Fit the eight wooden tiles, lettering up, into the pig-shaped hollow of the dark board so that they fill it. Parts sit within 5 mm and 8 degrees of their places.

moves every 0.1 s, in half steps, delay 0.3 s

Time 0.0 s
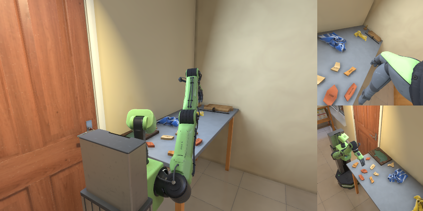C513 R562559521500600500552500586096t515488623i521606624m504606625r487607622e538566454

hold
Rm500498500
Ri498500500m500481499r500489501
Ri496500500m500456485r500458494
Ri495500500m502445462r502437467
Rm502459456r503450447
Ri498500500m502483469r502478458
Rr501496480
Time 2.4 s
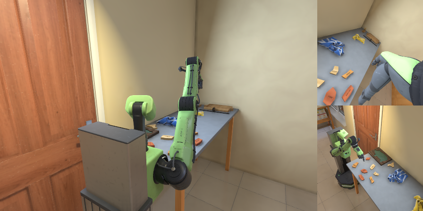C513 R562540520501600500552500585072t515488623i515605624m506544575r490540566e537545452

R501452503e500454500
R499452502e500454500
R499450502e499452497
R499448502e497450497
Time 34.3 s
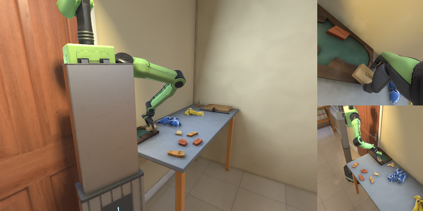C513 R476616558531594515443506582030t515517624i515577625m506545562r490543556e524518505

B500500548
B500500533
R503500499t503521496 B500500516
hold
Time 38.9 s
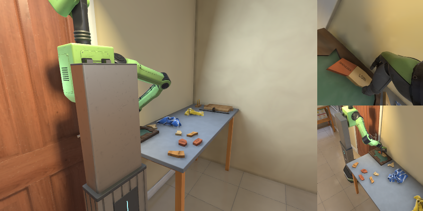C513 R448618564524595523423504564040t515509624i515584625m506544574r490540565e507522519

R561486588495536513500
R555490586490534524500
R557494574483530532500
R563494557478530535500
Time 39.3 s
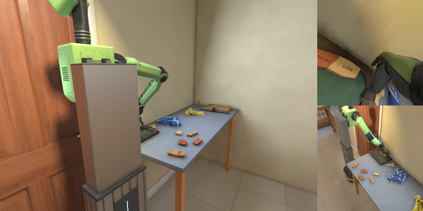C513 R461615579529594516443504582068t515491623i515603624m506544574r490540566e499507531

R581492540474534538500
R599488525476540538500
R617490510481544536500
R624492496487548532500
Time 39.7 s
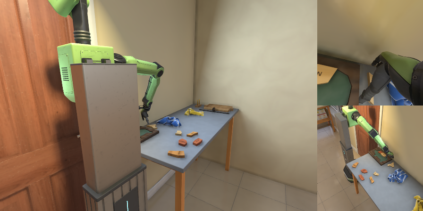C513 R471614592512599500459505591070t515490623i515604624m506544574r490540566e496504535

R627500482491550526500
R624508472494552523500
R620516465496552518500
R614520459498550512500
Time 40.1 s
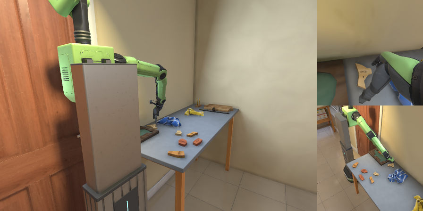C513 R496612595481597486491512599070t515490623i515604624m506544574r490540566e503511526

R594522460501544509500
R574520464502536507500
R552516471501526503500
R534512480499518502500
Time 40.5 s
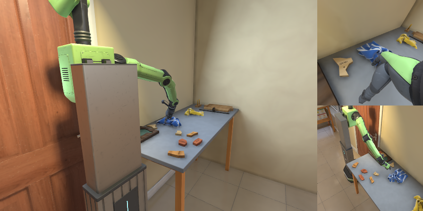C513 R518615589467594492521515596070t515490623i515604624m506544574r490540566e508518519

R516506491500510500500
R506502496
hold
hold
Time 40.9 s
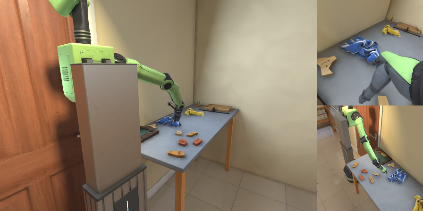C513 R530618583462593501540516590070t515490623i515604624m506544574r490540566e511523513

hold
hold
hold
R499498502
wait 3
B500500499
B500500496
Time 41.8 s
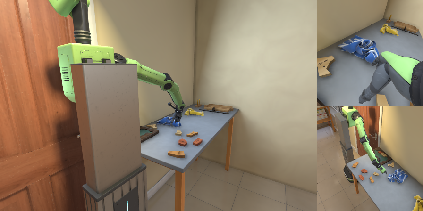C513 R530618583463593501542516590070t515490623i515604624m506544574r490540566e511523513

B500500494
B498500494
B488500492
B473500484
B458501476
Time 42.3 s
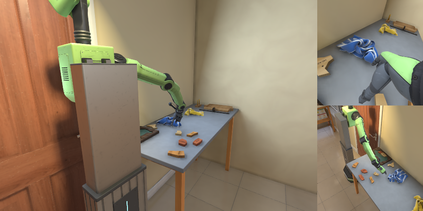C513 R532618581463593502543516589070t515490623i515604624m506544574r490540566e512523512

R510500489 B449501470
B447501470
R501498496 B453501473
B466501479
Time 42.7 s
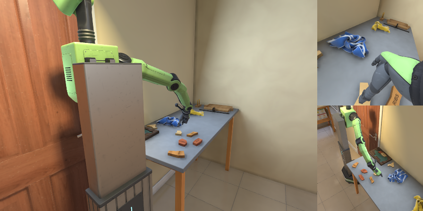C513 R553618565463593504548516586070t515490623i515604624m506544574r490540566e528523497

B483500490
R490500509
R491500508
hold
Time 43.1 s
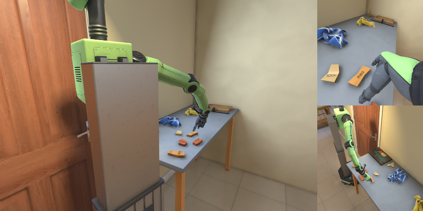C513 R574618546463592507553516583070t515490623i515604624m506544574r490540566e544523480

hold
hold
hold
hold
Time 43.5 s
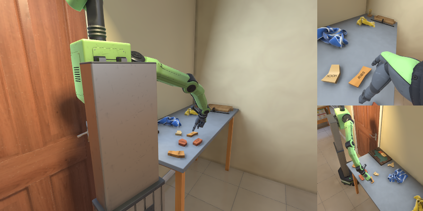C513 R572618548463593506553516583070t515490623i515604624m506544574r490540566e543523481

hold
hold
hold
hold
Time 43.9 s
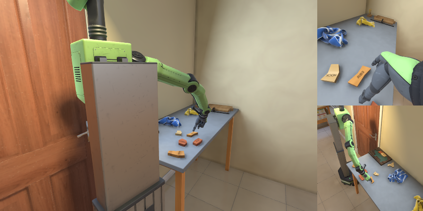C513 R572618548463593506553516583070t515490623i515604624m506544574r490540566e543523481

hold
hold
hold
hold
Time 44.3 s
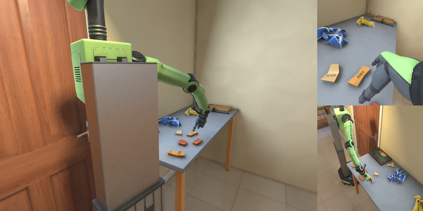C513 R572618547463593506553516583070t515490623i515604624m506544574r490540566e543523481

R503498499
R504498499502500501500
R502500501
hold
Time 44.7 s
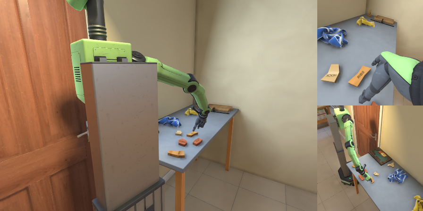C513 R572618548463593506553516583070t515490623i515604624m506544574r490540566e543523481

hold
hold
hold
hold
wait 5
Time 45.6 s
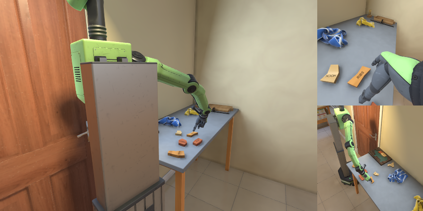C513 R573618548463593507553515584070t515490623i515604624m506544574r490540566e543524481

hold
hold
hold
hold
R501500498
hold
R501500498
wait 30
R489510513503502492500
R478522526506506487500
R470528532511506487500
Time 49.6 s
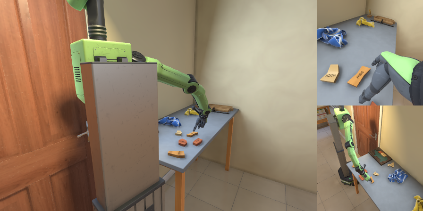C513 R573618547463593507553515584070t515490623i515604624m506544574r490540566e543524481

R473532529512506489500
R483530518513504494500
R494528506511502499500
R500524500509502503500
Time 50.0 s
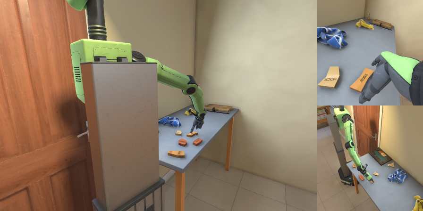C513 R568624553471595514557505582070t515490623i515604624m506544574r490540566e542527480

R498522499507502504500
R498516499505500504500
R498510499504500501500
R499506497502500501500
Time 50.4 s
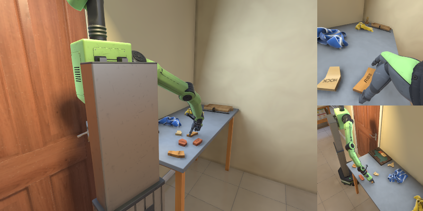C513 R567629554470593521558500581070t515490623i515604624m506544574r490540566e538536479

hold
hold
hold
Rt500507501i500494501
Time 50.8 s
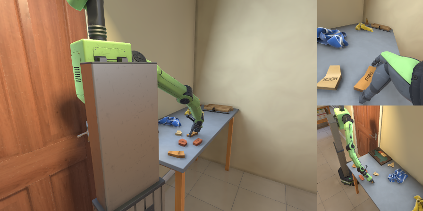C513 R567630554469592523558499581070t515490623i515604624m506544574r490540566e537539478

Rt500509501i500492501
Ri500493501
Rt500506500i500495500
Rt500503500i500497500
Rt500508501i500493501r500500499
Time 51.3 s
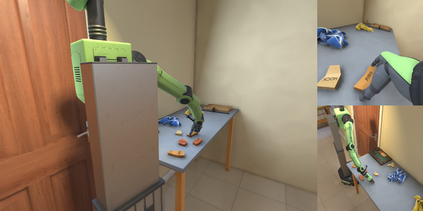C513 R567630554469592523558499581059t515497624i515597625m506544574r490540566e537539478

Rt501515502i501485502m500500497r500500497
Rt501522501i501479501
R500498500i501479501m500500497r500500497
R501488503496500499500i501479501m500500497r500500497
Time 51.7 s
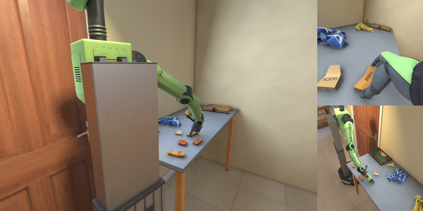C513 R567630554469592523558499581055t515499624i515595625m506544574r490540566e537539479

R501476504493500496500m500500497
R498458512490498492500m500500497r500500497
R492446523488498492500
R464440543491496490500m500500497r500501497
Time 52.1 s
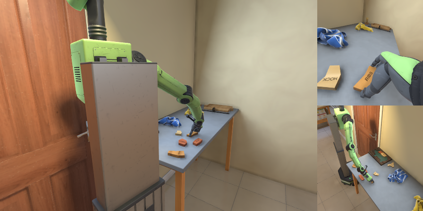C513 R567630554470593522558500581054t515500625i515594626m506544570r490540562e537538479

R431444559492492491500
R402454564496488494500m500500497r500501498
R389466559499486497500
R384474549502486501500m500501498r500501499
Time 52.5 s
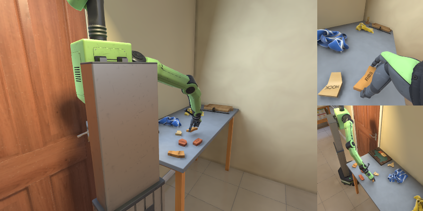C513 R563618561476596514556502583054t515500625i515594626m506544566r490541558e541518488

R381478540504488501500
R377482526503488503500
R373486514504486506500r500501499
R372490496504488508500
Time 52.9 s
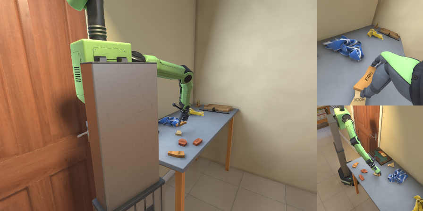C513 R540612572476596512548501587054t515500625i515594626m506545563r490542557e536508499

R377494477504490508500
R382500455506492508500
R390504437505494510500
R399510425504498512500
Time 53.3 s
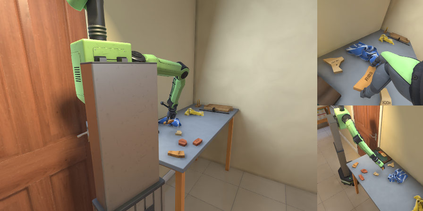C513 R514609573472595512541501591054t515500625i515594626m506545563r490543556e532505504

R404516421505502510500
R411524427506504508500
R419526441502504507500
R436522459
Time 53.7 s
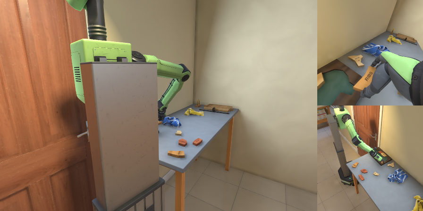C513 R491611560466593515539500592054t515500625i515594626m506545563r490543556e538517494

R454518474499500504500
R477510488
R493504496
hold
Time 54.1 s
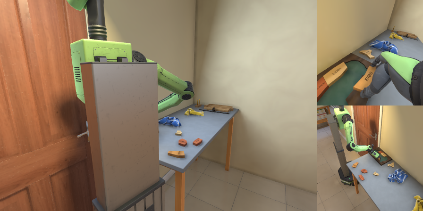C513 R476615549463591517541500591054t515500625i515594626m506545563r490543556e537538479

hold
hold
hold
B508500506
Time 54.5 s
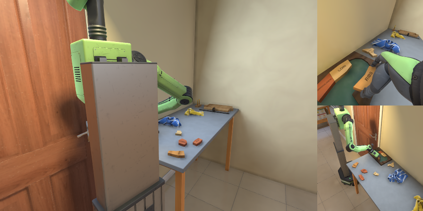C513 R474616548462591516541501591054t515500625i515594626m506545563r490543556e537540478

B521500515
B533501524
R489504507 B533501526
B522501518
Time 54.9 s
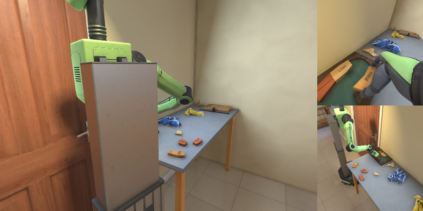C513 R473616549461591516540501592054t515500625i515594626m506545563r490543556e536539479

R501498496
hold
R512494489502500501500
hold
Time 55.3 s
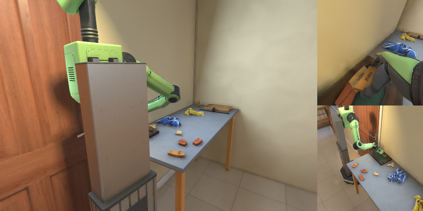C513 R454617559461591513535501594054t515500625i515594626m506545563r490543556e522540493

hold
hold
R501498498
hold
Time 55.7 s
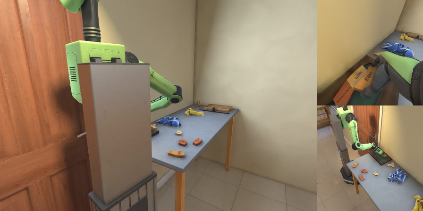C513 R456616558461591514535501594054t515500625i515594626m506545563r490543556e523540492

hold
hold
R504514501499500496500
R511526498498502493500
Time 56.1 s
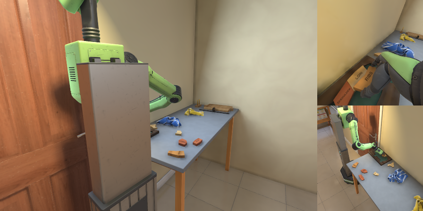C513 R457616557461591514535500594054t515500625i515594626m506545563r490543556e523540492

R512526496498502495500
R505518498
R500514500
R497514501
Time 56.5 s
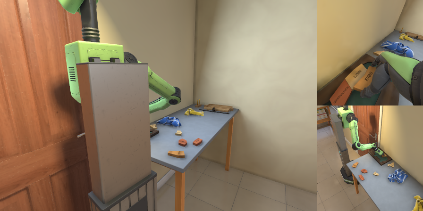C513 R458620557464592513536501593054t515500625i515594626m506545563r490543556e522543489

R497510501
R500508500500500500500
R503508499
R500510500
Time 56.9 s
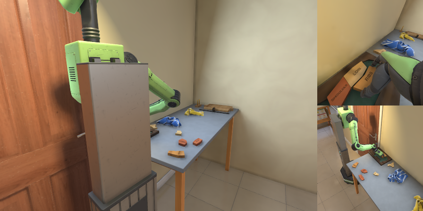C513 R458623558464593513536501593054t515500625i515594626m506545563r490543556e520546488

R498510499500500500500
R497510501
R497508501
R493504502
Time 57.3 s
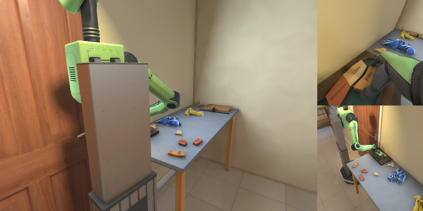C513 R458625557464593512536501593054t515500625i515594626m506545563r490543556e519548487

hold
hold
R500500500
hold
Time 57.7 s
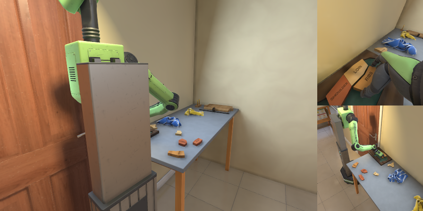C513 R457626558464593512536501593054t515500625i515594626m506545563r490543556e518550486

Rt501516501i501484501
Rt500505501i500495501
R500498500t500499500i500501500
R500496500t500498500i500502500
R500494500t500497500i500503500
R500490500t500497500i500503500
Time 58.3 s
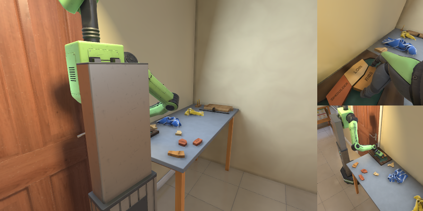C513 R457626558464593512536501593056t515499625i515595626m506545563r490543556e518550486

R500486500501500503500m500500502r500499502
R501478498t500498500i500502500m500499505r500499505
R501474498501500503500t500498500m500498507r500499505
R498474499m500499507r500499506
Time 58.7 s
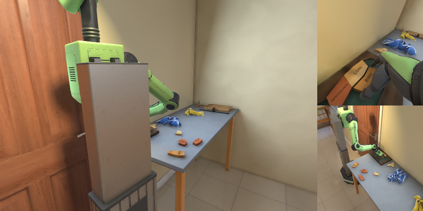C513 R457624558464592513536501593062t515495625i515599626m506545563r490543556e519548487

R501482498m500500506r500499505
R499488497r500499504
hold
Rm500500501r500500501
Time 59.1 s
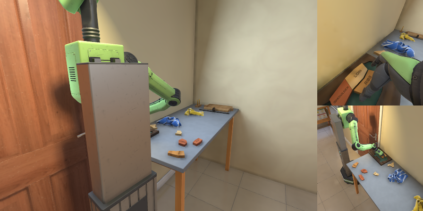C513 R457619558463592514536501593064t515493625i515600625m506543572r490541563e522543490

Rr500500501
Ri500501500
R500490500e500488500
R500474500e500472500
R500460500e500460500
R498460499500500500500e500460500
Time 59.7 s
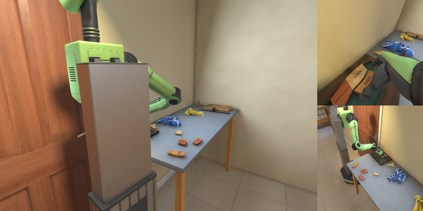C513 R458618558463592514536501593064t515493625i515600625m506543574r490540566e522542490

R498470499e500470500
Re498486499
hold
hold
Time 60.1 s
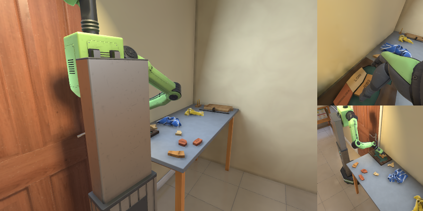C513 R457611558463592514536501593064t515493625i515600626m506543574r490540566e522535490

hold
R500498500
R505500498499500496500t500503500i500497500
R527506488498502480500t500503501i500498501
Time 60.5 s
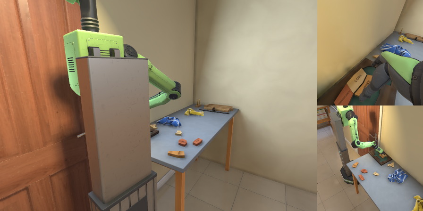C513 R457610558463592514536501593064t515493625i515600626m506543574r490540566e522534490

R552512478495504460500t500509502i500492502m500500498r500500498
R574514470492504444500t500499500i500503499m500500501r500499500
R585512468487504439500t500507501i500496501m500500499r500500499
R591510470482504435500t500513501i500490502m500500497r500500497
R590510472477506437500t501518501i501485502r500500497
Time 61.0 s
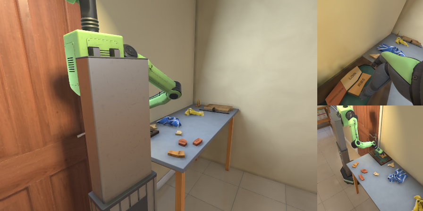C513 R465612555481597512537496593055t515499626i515594627m506544573r490540565e522534489

R580516477475508449500m500500497r500500497
R565522482477508463500t500486497i500513497m500500503r500500503
R545524486481508475500t499487499i499514498
R529520491486506485500t500499499i500503499m500500501r500501501
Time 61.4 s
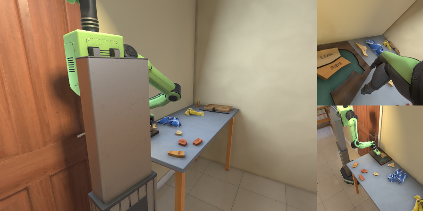C513 R486614548525597499537492593035t515513627i516583629m506544571r490540563e520538487

R515512494t500496499i500504499m500500501r500500501
R504504499497500497500t500505500i500496501m500500499r500500499
Rt500490499i500507498m500500502r500500502
Ri500504498r500500501
